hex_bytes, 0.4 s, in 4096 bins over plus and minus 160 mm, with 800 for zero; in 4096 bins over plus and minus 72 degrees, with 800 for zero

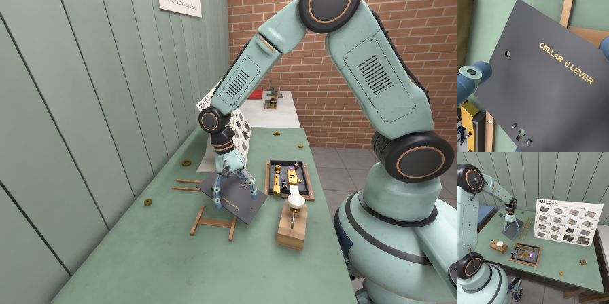R 10 438 510, 23 96 -16, -80 28 53, 126, tips 0 -53 151, 75 28 145, -75 28 145. Base. Camera 524, -3 49 87, 100 6 0

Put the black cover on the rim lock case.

4526B67FB7E58DFA4F37B800800800800800800800800800800800800
